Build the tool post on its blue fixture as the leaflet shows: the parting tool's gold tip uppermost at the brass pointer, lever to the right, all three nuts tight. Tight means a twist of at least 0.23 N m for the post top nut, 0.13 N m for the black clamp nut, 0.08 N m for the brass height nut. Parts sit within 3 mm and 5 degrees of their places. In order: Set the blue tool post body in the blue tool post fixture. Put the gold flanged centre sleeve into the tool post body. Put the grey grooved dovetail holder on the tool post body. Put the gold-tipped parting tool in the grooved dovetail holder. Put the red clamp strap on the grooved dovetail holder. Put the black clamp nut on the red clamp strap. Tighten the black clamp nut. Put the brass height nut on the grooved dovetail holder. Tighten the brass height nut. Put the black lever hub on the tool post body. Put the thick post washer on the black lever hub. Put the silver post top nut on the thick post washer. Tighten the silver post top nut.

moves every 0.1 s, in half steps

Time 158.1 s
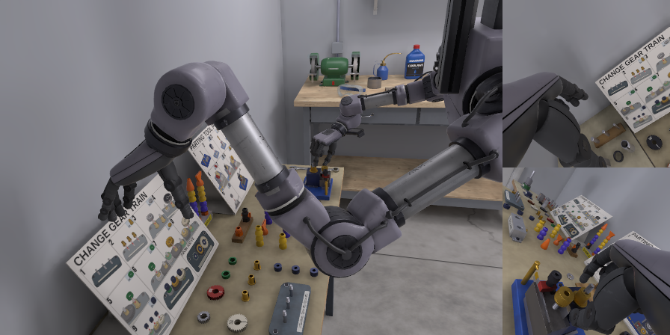C527 R551665571464590476425457450024t515519624i523573625m505543574r489540566l473537559e652598568 L453582376500600500596500473096t515512623i526395624m505394625r484394622l460398603e525597368

R490498483
R495500477498500504500
R507500481
R516500483
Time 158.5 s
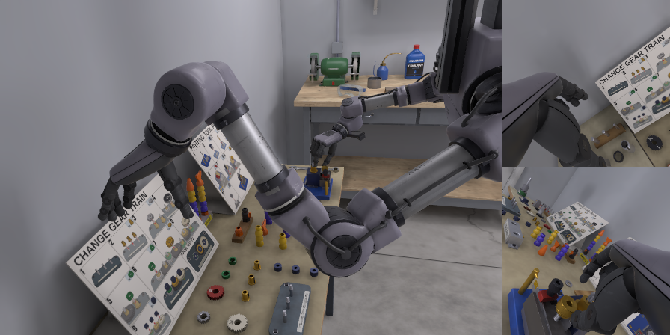C527 R550664568461588474427453451025t513518624i523573625m505543574r489540566l473537559e652599568 L453582376500600500596500473096t515512623i526395624m505394625r484394622l460398603e525597368

R517502482
R514502480t504502500
R508502479t505504500
R503502477t506506500
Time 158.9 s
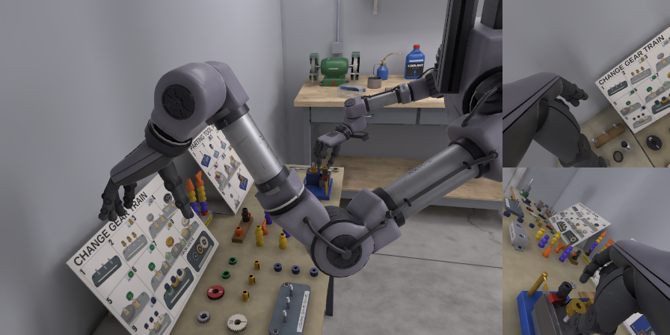C527 R553665565461589474427454451029t513514624i523573625m505543574r489540566l473537559e655595569 L453582377500600500596500473096t515512623i526395624m505394625r484394622l460398603e525597368

R496500474t506507500
R496500474t504509499
R505500474t502510499
R516500495t500509499
